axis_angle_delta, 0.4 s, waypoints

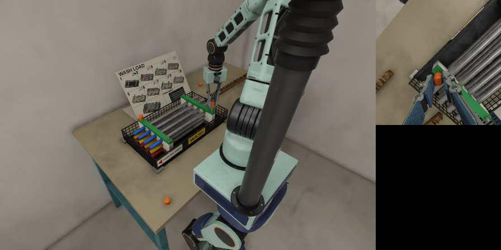R 357 -240 161, 0 0 -100, 49 87 0, 21. Base. Camera -178 450 752, 55 -52 -65, -70 -71 -1

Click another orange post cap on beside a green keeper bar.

position: 0.0 0.0 -0.8; rotation: -0.82 -0.43 -0.37 0.3; gripper: 0.0
